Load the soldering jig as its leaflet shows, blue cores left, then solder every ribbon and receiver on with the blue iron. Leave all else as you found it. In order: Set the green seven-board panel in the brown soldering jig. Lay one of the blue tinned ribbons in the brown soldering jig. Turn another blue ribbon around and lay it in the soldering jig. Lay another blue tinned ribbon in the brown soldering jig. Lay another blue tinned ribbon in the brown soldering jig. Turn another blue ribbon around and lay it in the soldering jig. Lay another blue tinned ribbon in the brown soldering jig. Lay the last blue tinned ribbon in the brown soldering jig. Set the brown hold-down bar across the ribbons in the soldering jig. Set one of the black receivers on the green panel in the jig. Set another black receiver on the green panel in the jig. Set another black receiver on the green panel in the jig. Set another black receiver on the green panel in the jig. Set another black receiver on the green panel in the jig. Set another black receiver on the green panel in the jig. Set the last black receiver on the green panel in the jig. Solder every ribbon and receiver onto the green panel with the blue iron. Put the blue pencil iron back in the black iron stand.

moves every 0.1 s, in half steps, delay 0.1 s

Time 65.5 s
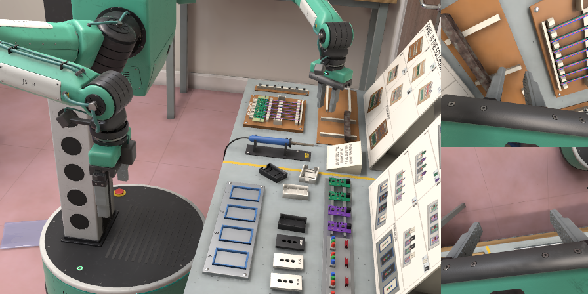C531 R454673490499600500515500599110e369609528 L583696631498600501416498554030e554630717

L548498456500438498500
L531500473500460498500
L516502489500480498500
L506504499
L500506500498498498500
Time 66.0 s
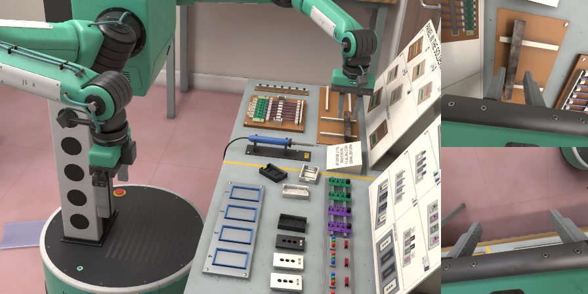C531 R454673490499600500515500599110e369609528 L592696623498600501401498516030e554631706

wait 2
L498498502
hold
L498500502
L498512500
L500524500
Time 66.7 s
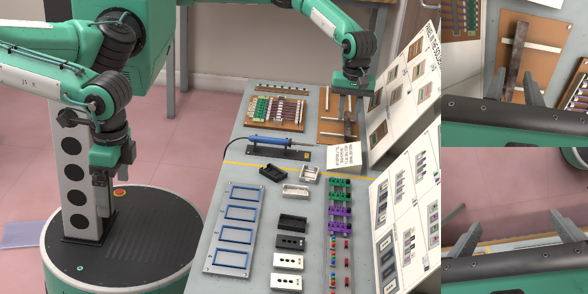C531 R454673490499600500515500599110e369609528 L593697623499600500401499515030e554632707

L500524500
L500516502
L498506502
hold
L498498502
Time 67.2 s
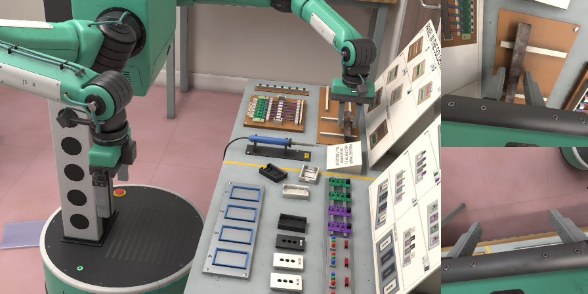C531 R454673490499600500515500599110e369609528 L593702622499600500401499515030e554634706

L498498502500500500481
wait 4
L498498502500500500494
hold
hold
L498490502
L496480503
